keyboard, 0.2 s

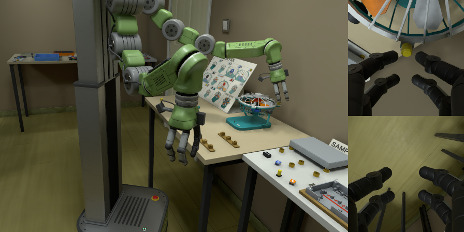R 43 362 647, 0 100 0, 48 0 88, 35, tips 19 -26 146, 18 25 147, -18 25 147, -18 -25 146. L 551 356 1238, 37 92 -11, 33 -1 94, 22, tips 18 19 147, 18 -18 146, -18 -16 146, -18 16 146. Base. Camera 516, 2 36 93, 100 -5 0

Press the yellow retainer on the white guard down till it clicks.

R> x1 L> r3 x1 thumb 0 -1 0
